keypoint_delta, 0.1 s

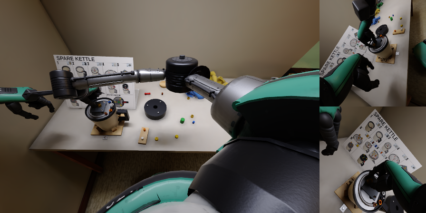R -295 398 332, 1 100 2, -30 -2 95, 0, tips 5 37 125, 27 54 126, 7 45 70, -10 41 62, -22 40 56. L -447 370 257, -1 100 0, -75 0 -66, 22, tips 15 -21 124, 15 -73 125, 6 -43 74, -10 -40 66, -21 -39 60. Base. Head -32 48. Camera 567, 2 77 63, 100 -3 0

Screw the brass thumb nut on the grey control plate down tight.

R500500500t508506499i495492497m500500500r500500499l500500500 L500500500497500497504500503t500500500i500501500m500500500r500500499l500499499 B500500500
